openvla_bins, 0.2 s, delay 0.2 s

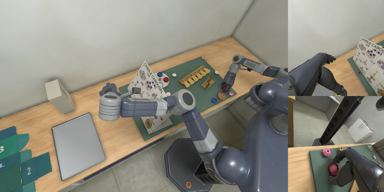R 672 -71 1181, -4 51 86, -35 80 -49, 53, tips 15 13 125, 24 81 125, 6 81 126, -10 40 66, -21 39 59. L -124 7 681, 10 34 93, 45 82 -35, 96, tips 15 12 123, 21 -106 124, 4 -106 125, -13 -107 122, -28 -104 102. Base. Camera 981, 4 -51 -86

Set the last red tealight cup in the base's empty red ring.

128 129 129 128 128 128 81 128 130 128 128 127 128 128 127 128 128 128 128 128 128 128 128 128 128 128 128 128 255 128 128 128 128 128 128 128 128 128 128 128 128 128 128 128 128 128 128
